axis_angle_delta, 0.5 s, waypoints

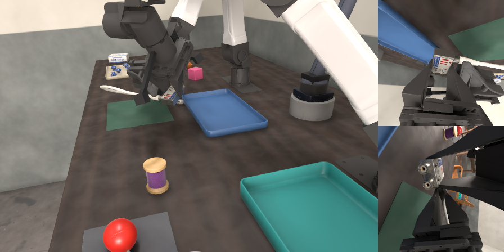R 373 -88 813, 45 77 -44, 27 35 90, 12. L 334 -69 821, -41 -46 -78, 73 -68 2, 34. Camera 438 555 1037, -19 -88 -44, -97 24 -6

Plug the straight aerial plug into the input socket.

right position: 0.1 0.0 0.0; rotation: -0.61 -0.77 -0.18 0.5; gripper: 0.2
left position: 0.1 0.0 0.0; rotation: -0.87 -0.48 -0.11 0.3; gripper: 2.4
